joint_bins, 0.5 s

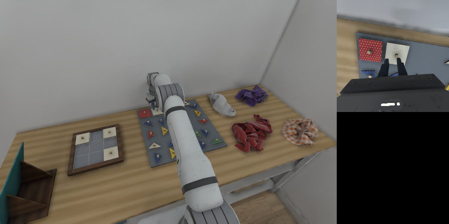R joints 2 70 46 0 63 -17, 805 -28 860, 3 0 -100, 25 -97 0, 22. Torso joints 541. Base. Camera 3 126 1577, 70 -21 -68, -29 -96 0

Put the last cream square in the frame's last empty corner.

131 139 109 129 136 123 50 128 128 128 128
